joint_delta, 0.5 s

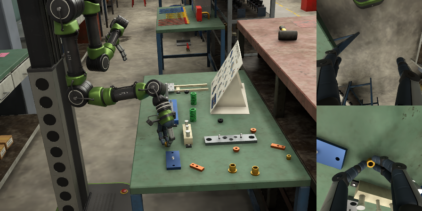R joints 9 -6 106 -31 -75 -129, 455 -336 22, 0 0 -100, -51 86 0, 11, tips 0 -13 145, 12 14 147, -12 16 147. L joints 70 -6 128 -46 -113 -108, 118 545 147, -1 5 -100, -95 30 2, 126, tips 0 75 145, 12 -74 147, -12 -74 147. Torso joints 706. Base. Camera 507 -1707 822, -5 91 -41, 100 3 -6

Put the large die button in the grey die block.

R428525567505414458489t500504499i500496499m500496499 B500500500
